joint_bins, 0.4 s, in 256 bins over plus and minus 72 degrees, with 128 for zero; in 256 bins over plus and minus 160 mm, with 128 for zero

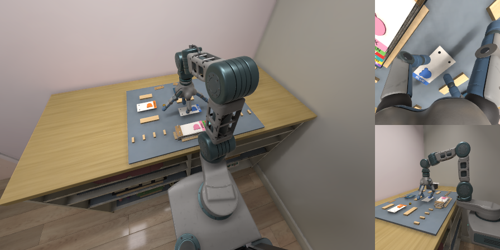R joints 13 -20 -3 116 -1 67 8, 519 -1 1015, 0 0 -100, 100 -1 0, 51, tips 0 -35 157, 124 0 138, 0 35 158, -124 0 138. Torso joints 581. Base. Head -17 53. Camera 11 142 1544, 58 -17 -80, -29 -96 0

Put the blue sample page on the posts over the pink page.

128 128 129 130 128 125 128 81 128 128 128 128 128 128 128 128 128 128 128 128 128 128 128 128 128 128
